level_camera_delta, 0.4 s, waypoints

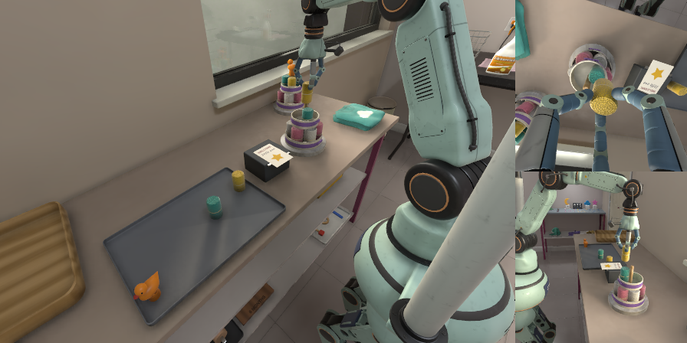R 175 307 862, 0 100 -1, -88 0 -48, 33, tips 0 -21 146, 23 13 146, -23 12 146. Base. Camera 595, -3 64 77, 100 5 0

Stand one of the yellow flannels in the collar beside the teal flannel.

R539515546500499499486t500510496i492492497m509493496 B500500500
